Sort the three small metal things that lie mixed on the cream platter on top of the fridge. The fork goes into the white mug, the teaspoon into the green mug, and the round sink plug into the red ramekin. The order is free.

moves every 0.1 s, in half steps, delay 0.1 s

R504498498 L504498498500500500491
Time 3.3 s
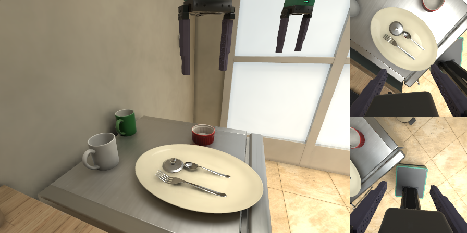C525 R595515404500600500592500539080e668468400 L516518344500600500592500539080e555476283

L502504500500498500500
L498516502500494500482
L490536508500490500500
L482558514500484500492
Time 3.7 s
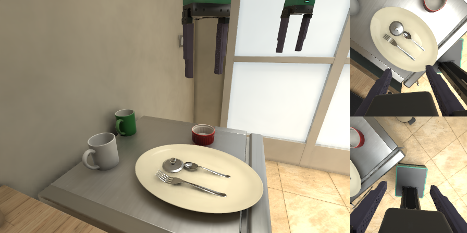C525 R595515404500600500592500539080e668468400 L516521345500600500591500542062e554477283

L474578518500480500500
L470590520500478502491
L470598522502478502500
L470600524502476502493
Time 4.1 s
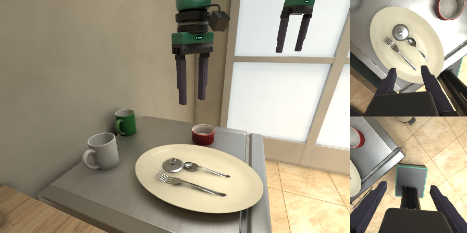C525 R595515404500600500592500539080e668468400 L509539349501600499584500555045e550479286

L470600522500476502500
L468600522500478502500
L470598522502478502500e466538532
L470596520502476502500
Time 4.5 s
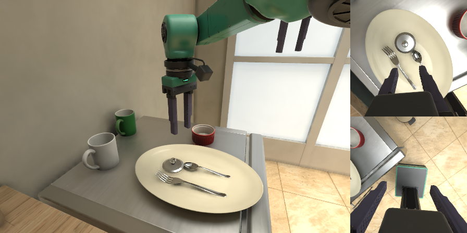C525 R595515404500600500592500539080e669468400 L502561354501600499573500568038e543486292

L476586518502478502500
L482572514502480502500
L488552508502484502500
L496532502500488502500
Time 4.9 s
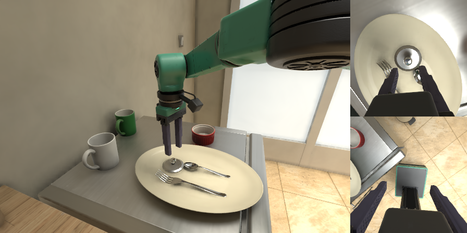C525 R595515404500600500592500539080e669468400 L497579358501600500561499579038e537497297

L500514500
L502504500
hold
hold
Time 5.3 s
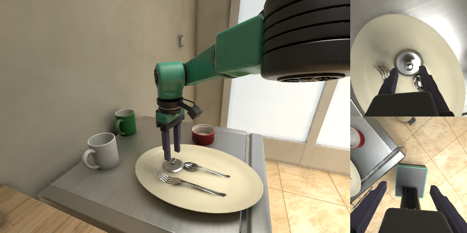C525 R595515404500600500592500539080e669468400 L497582358500600500558500581038e536501298

hold
hold
hold
L504494498
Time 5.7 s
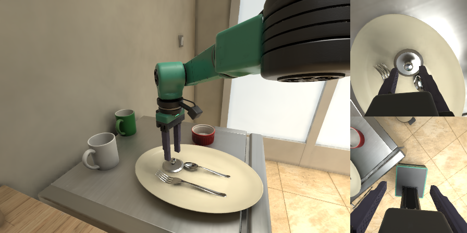C525 R595515404500600500592500539080e669468400 L497582358500600500558500581038e536500298

hold
L504496498
hold
hold
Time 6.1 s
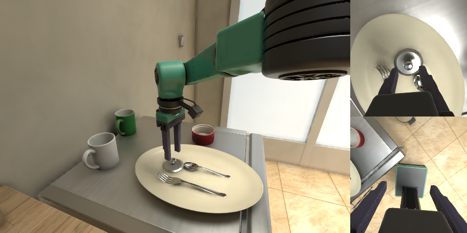C525 R595515404500600500592500539080e669468400 L497582358500600500558500581038e536500298

L502514500
L502532500
L502534498
L502524498
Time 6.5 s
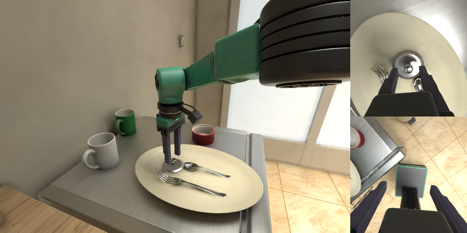C525 R595515404500600500592500539080e669468400 L497586358500600500558500581038e535502298

L502512498502500502500
hold
hold
L504496500500500500462
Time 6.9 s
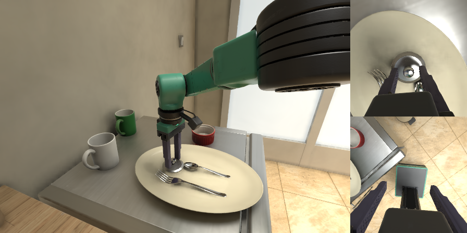C525 R595515404500600500592500539080e669468400 L497589358500600500558500581038e535503298

hold
hold
hold
L502498498
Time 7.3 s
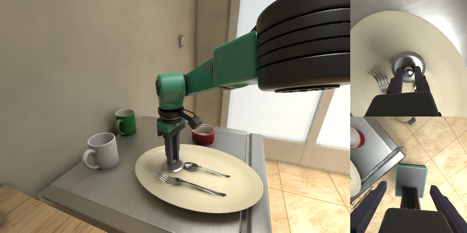C525 R595515404500600500592500539080e669468400 L497589358500600500558500581020e535504298

hold
hold
L500486500
L500474506
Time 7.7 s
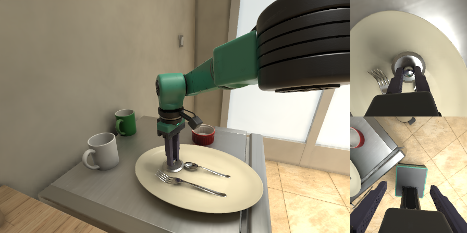C525 R595515404500600500592500539080e669468400 L497588358500600500558500581020e535503298

L512460524
L529454546500504500500
L549456563500510500500
L561462575500512500500
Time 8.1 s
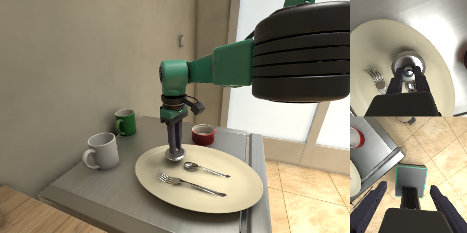C525 R595515404500600500592500539080e669468400 L500581365500600500560500580020e535506299

R502500500 L567468581500512500500
L569472583500514500500
L571478581500514502500
L569484579500514500500e505528574
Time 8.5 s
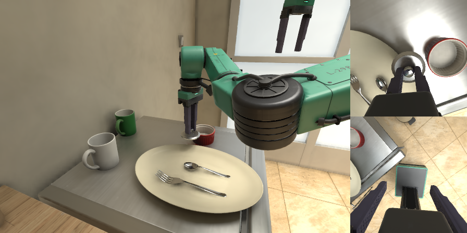C525 R595515404500600500592500539080e668468400 L514574383500600500568500574020e535527310

L561492567502514500500e503508560
L547500551502512500500e503500544
L528510530502508500500
L514514512502506500500
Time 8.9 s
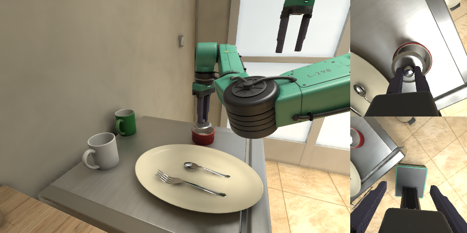C525 R595515404500600500592500539080e668468400 L525574397499600500574501567020e535530323

hold
L504502498
hold
hold
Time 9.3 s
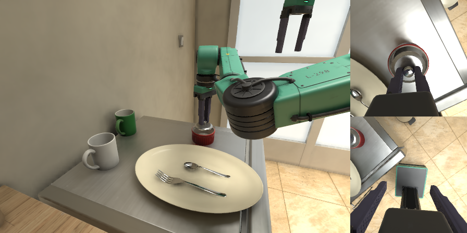C525 R595515404500600500592500539080e668468400 L526576397499600501576500566020e536531324

L502506500
L502518498
L502532498
L502540498498500498500
